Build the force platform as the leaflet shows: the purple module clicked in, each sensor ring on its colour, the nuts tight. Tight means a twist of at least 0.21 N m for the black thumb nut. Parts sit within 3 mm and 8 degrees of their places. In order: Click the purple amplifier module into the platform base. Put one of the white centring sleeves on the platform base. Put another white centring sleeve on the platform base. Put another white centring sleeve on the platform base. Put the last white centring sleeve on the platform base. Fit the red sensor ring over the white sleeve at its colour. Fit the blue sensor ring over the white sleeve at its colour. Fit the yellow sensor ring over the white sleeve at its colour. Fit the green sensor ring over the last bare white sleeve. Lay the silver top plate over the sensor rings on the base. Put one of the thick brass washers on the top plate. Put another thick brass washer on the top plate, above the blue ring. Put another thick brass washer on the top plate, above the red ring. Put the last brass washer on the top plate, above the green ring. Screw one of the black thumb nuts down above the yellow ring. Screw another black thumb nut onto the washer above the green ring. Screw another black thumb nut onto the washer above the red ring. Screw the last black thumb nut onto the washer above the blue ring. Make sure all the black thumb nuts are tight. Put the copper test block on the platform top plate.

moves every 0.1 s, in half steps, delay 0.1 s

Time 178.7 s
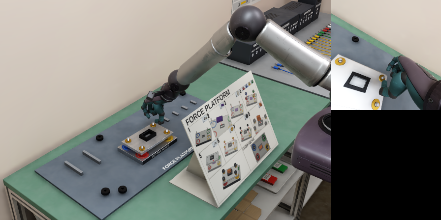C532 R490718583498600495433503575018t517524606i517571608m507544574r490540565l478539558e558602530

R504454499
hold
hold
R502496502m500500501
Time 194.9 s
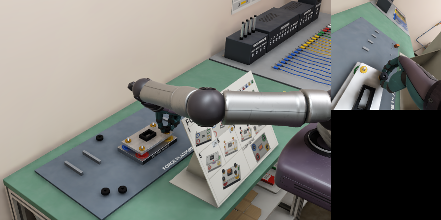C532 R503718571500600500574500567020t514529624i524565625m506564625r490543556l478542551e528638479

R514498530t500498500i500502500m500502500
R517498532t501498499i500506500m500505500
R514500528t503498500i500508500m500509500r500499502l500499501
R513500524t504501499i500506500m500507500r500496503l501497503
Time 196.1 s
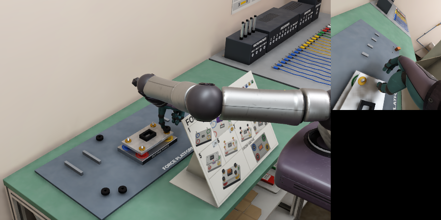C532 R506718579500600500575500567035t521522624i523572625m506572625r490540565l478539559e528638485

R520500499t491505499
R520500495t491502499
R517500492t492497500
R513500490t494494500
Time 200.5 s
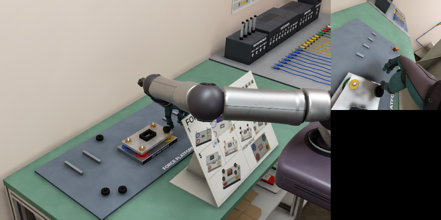C532 R511718579500600500575500566030t512527623i523572625m506572625r490540566l478539560e528637482

R499502482t500486501
R498502482t501486501
R494500483t503485502
R492500483t504486502
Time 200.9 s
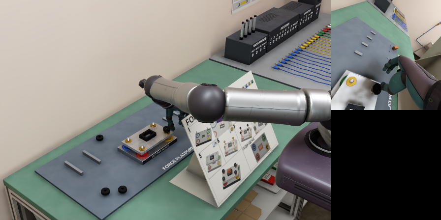C532 R512718576500600500575500567034t510523623i523572625m506572625r490540566l478539560e528636480

R490500485t506488501
R488500489t508492501
R489498491t508497500
R489498495t508501500
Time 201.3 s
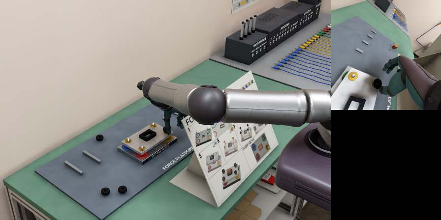C532 R510718574500600500574500567046t511511625i523572625m506572625r490540566l478539560e528636478

R490498497t506505500
R490498499t504507500
R488498502t504508500
R489498506t504509500
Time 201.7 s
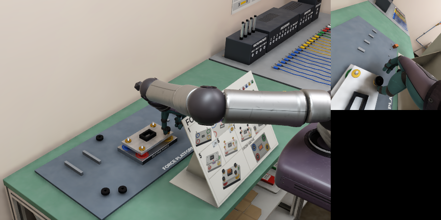C532 R508718573500600500574500567046t515511625i523572625m506572625r490540566l478539560e528636478

R489498508t503509500
R491498509t503510499
Rt503510499
R501498508t504510499
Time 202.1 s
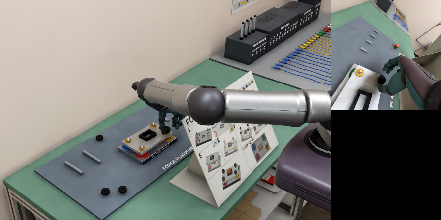C532 R506719573500600500574500567042t515516625i523572625m506572625r490540566l478539560e528637480

Rt503510499
Rt503511499
hold
Rt503512498
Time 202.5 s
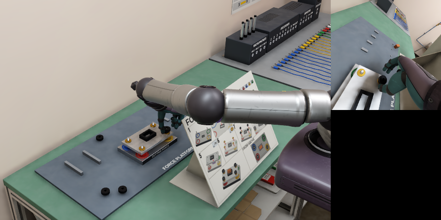C532 R505719573500600500574500567040t515517625i523572625m506572625r490540566l478539560e528637480

Rt503513498
R503498510e499508506
R502498516t504513498e499510510
R503498520t504514498e498510516
R503498522e499508518
R507498521t502515497e499506518
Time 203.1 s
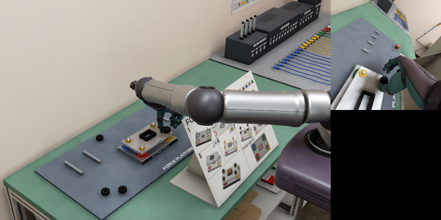C532 R504719574500600500574500567040t516518625i523572625m506572625r490540566l478539560e528638481

R511498521e500504514
R515498518t498514497e500504512
R516498516t496511498
R516498512t494507499
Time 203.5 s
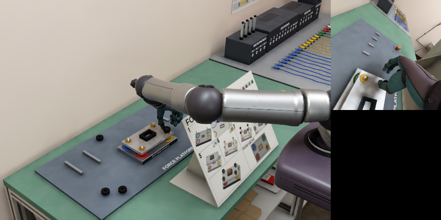C532 R505719578500600500575500567029t521528623i523572625m506572625r490540566l478539560e528639484

R516500510t493502500
R517500508t493499500
R519500505t493497500
R520500501t493495500
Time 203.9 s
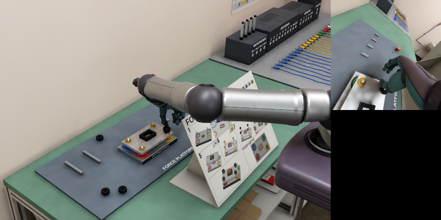C532 R506718580500600500575500567028t518530623i523572625m506572625r490540566l478539560e528639485

R520498499t493494501
R518498496t493493501
R517500492t494492501
R514500488t495492501
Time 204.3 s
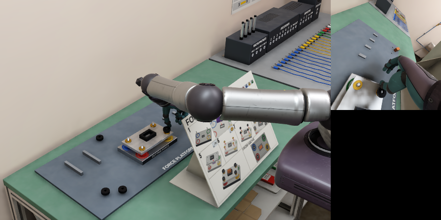C532 R509718580500600500575500566031t515527624i523572625m506572625r490540566l478539560e528638484

R514502486t495491501
R512502484t495490501
R508502483t496489501
R503502481t497488501
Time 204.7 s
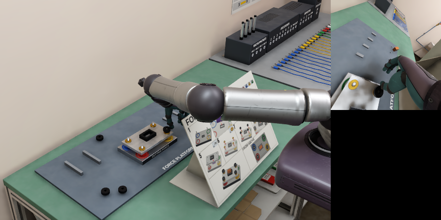C532 R511718579500600500575500566032t512526624i523572625m506572625r490540566l478539560e528637482

R501502480t499488500
R497502480t500487500
R493502481t502487501
R492500483t504488501
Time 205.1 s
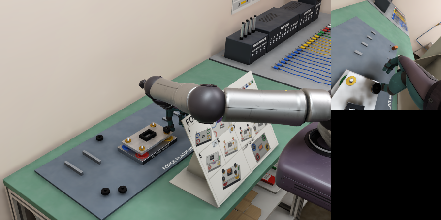C532 R512718576500600500575500567036t509521623i523572625m506572625r490540566l478539560e528636480

R490500485t506491501
R488500489t506495501
R489500491t507498501
R489498493t507501501
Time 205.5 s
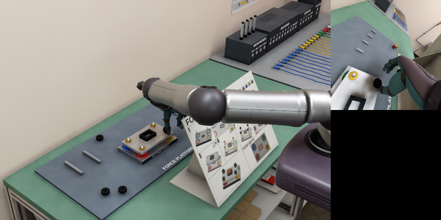C532 R510719573500600500574500567045t511513624i523572625m506572625r490540566l478539560e528636478

R491498495t507503500
R492498497t507505500
R490498499t506505500
R490498503t506506500
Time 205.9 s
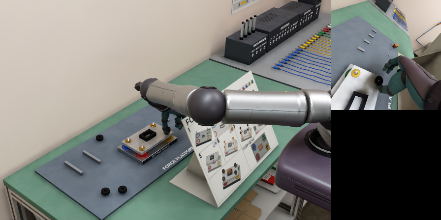C532 R508719572500600500574500567043t514515625i523572625m506572625r490540566l478539560e528637478

R491498505t506506499
R493498507t506506499
R495498507t506507499
R495498509t506508499
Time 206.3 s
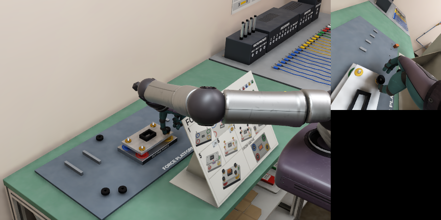C532 R506719573500600500574500567041t515516624i523572625m506572625r490540566l478539560e528637479

R495498509t505509499
R497498510t505509499
R498498512t505510499
R498498514t505510499
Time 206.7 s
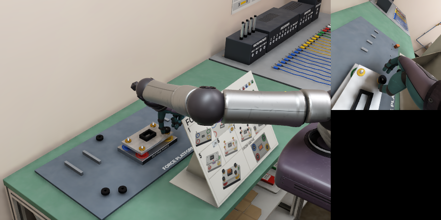C532 R505719573500600500574500567041t516517624i523572625m506572625r490540566l478539560e528638480

R500498514t504511499
R502498514t504511499
R504496514t503512499
R504496516
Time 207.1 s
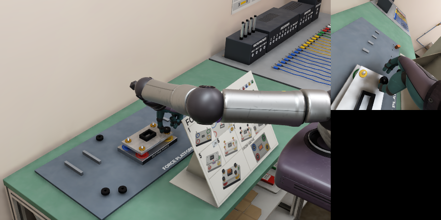C532 R504719574500600500574500567040t517517625i523572625m506572625r490540566l478539560e528638482

R506498515t502513499
R508498517t502513498
R508498513t499512498
R498498514t497511498
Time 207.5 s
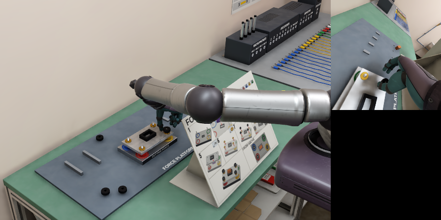C532 R504719576500600500574500567036t520521625i523572625m506572625r490540566l478539560e528638483

R489498510t496508498
R492498483t494504499e500510488
R500498456500494500500t495500500
R504498453500458500500t496497500
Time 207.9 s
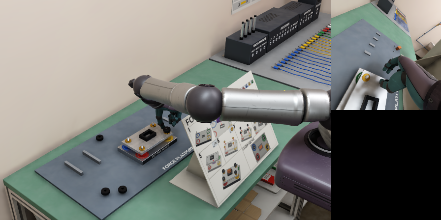C532 R502719577500600500575500567027t518531623i523572625m506572625r490540566l478539560e528639485

R507498465498416500500t493493501
R509498481500382500500t490492501
R509498495500368500500t493495500
R506500499502366500500t499496500
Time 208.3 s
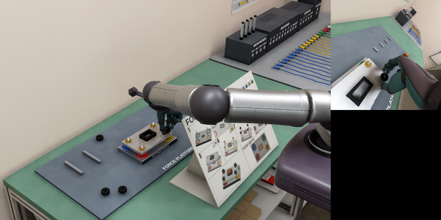C532 R503719572499600499540501592033t513524624i523572625m506572625r490540566l478539560e529633474

R506500501502370500500t503498500
R506498499504380501500
R504494497505390503500
R499492496503398504500
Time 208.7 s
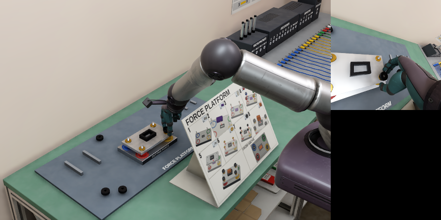C532 R504720572501600498473502596036t514521624i523573625m506572625r490540566l478539560e535608486

R495490495503402504500
R493490495501402504500
R494490497501402504500i501500500
R496492499499402504500
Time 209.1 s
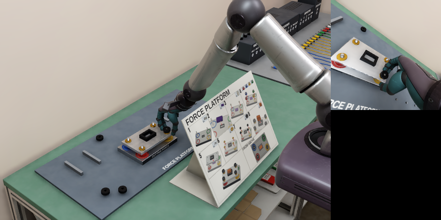C532 R504720571502600499428502569036t515521624i523573625m506572625r490540566l478539560e554592520

R496492501499402504500
R499490504499402504500
R501490506501396504500
R501490510501386506500e676668645
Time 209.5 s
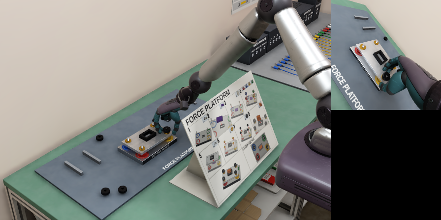C532 R503720570502600499403503523036t515521624i524572625m506572625r490540566l478539560e579596551

R504488512501378506500
R504488514499368506500
R503490510499364504500
R505494505496360503500
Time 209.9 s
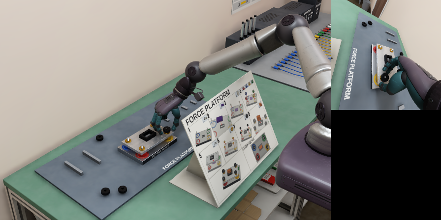C532 R503719571502600501406502466036t515521624i524572625m506572625r490540566l478539560e601622570

R504498501496358503500
R504498497496358501500
R503498495496384501500
R503496495498426500500
